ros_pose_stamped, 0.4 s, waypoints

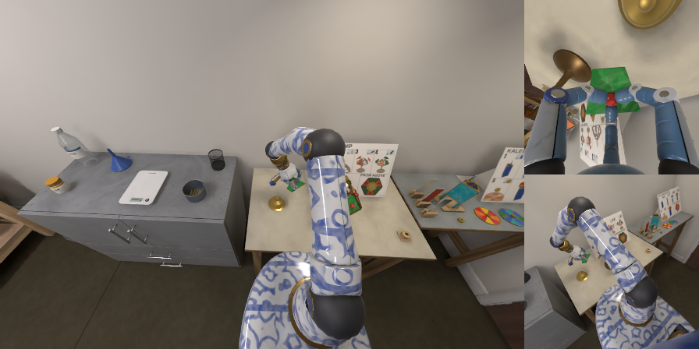R 569 3 132, -1 -47 -88, 99 10 -7, 13, tips 0 -15 131, 13 7 131, -12 7 132. Base. Camera 18 154 831, 66 2 -75, 3 -100 0
pose: {position: {x: 0.5688, y: 0.0032, z: 0.1315}, orientation: {x: 0.645, y: 0.725, z: -0.185, w: 0.155}}
gripper: {position: 0.0127}
thumb: {thumb_x: 0.0000, thumb_y: -0.0149, thumb_z: 0.1313}
index: {index_x: 0.0127, index_y: 0.0069, index_z: 0.1315}
middle: {middle_x: -0.0120, middle_y: 0.0067, middle_z: 0.1315}
base: {forward: 0.0000, left: 0.0000, turn_left: 0.000}

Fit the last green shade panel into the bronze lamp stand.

pose: {position: {x: 0.5463, y: -0.0144, z: 0.1566}, orientation: {x: 0.394, y: 0.868, z: -0.280, w: 0.110}}
gripper: {position: 0.0000}
thumb: {thumb_x: 0.0000, thumb_y: -0.0082, thumb_z: 0.1269}
index: {index_x: 0.0018, index_y: 0.0010, index_z: 0.1241}
middle: {middle_x: -0.0014, middle_y: 0.0013, middle_z: 0.1242}
base: {forward: 0.0000, left: -0.0001, turn_left: 0.000}
